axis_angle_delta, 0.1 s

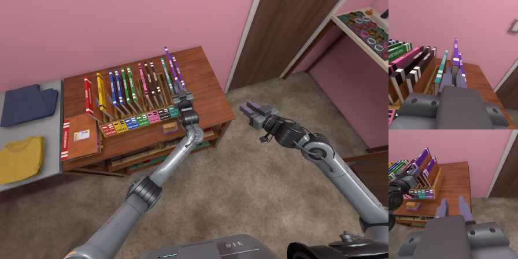R 496 -274 256, 84 33 -43, 37 -93 0, 28. L 686 10 211, 98 17 -9, 17 -99 0, 12. Base. Camera 215 -8 789, 36 -5 -93, -14 -99 0

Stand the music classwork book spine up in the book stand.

right position: 0.0 0.0 0.0
left position: -1.6 -0.3 -1.0; rotation: -0.10 -0.96 0.26 0.9; gripper: 0.0
base: 0.0 0.0 0.0
